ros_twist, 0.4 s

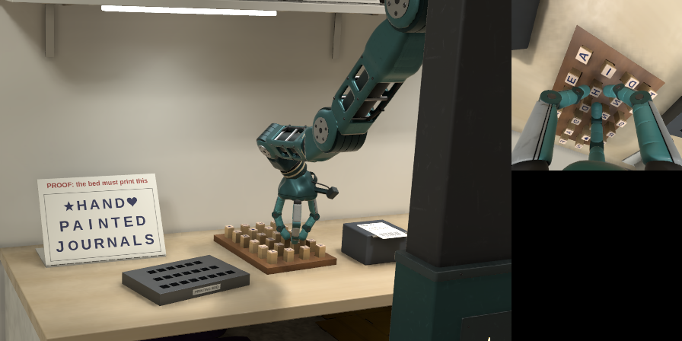R 560 -40 60, 0 0 -100, -7 100 0, 25, tips 0 -21 153, 18 10 153, -18 10 152. Base. Camera -1148 892 649, 88 -42 -22, -42 -90 5

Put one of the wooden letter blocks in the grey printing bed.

twist: {linear: {x: 0.001, y: 0.001, z: -0.034}, angular: {x: 0.00, y: 0.00, z: 0.00}}
gripper: {position: 0.025}
thumb: {thumb_x: 0.000, thumb_y: 0.000, thumb_z: 0.000}
index: {index_x: 0.000, index_y: 0.000, index_z: 0.000}
middle: {middle_x: 0.000, middle_y: 0.000, middle_z: 0.000}
cmd_vel: {linear: {x: 0.000, y: 0.000}, angular: {z: 0.000}}
